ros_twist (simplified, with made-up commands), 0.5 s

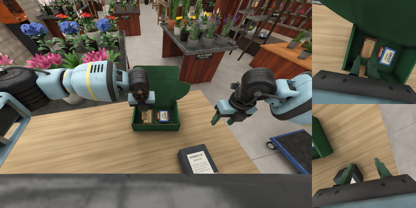R 401 -284 154, 0 -1 -100, 0 -100 1, 61. L 499 64 119, 18 2 -98, 8 -100 -1, 20. Base. Head 0 50. Camera 172 -1 548, 64 0 -77, 0 -100 0

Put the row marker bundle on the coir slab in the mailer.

right_twist: {linear: {x: 0.000, y: 0.000, z: 0.000}, angular: {x: 0.00, y: 0.00, z: 0.00}}
right_gripper: {position: 0.061}
left_twist: {linear: {x: 0.038, y: -0.029, z: -0.144}, angular: {x: 0.01, y: -0.01, z: -0.13}}
left_gripper: {position: 0.001}
cmd_vel: {linear: {x: 0.000, y: 0.000}, angular: {z: 0.000}}
head: {pan: 0.00, tilt: 0.00}
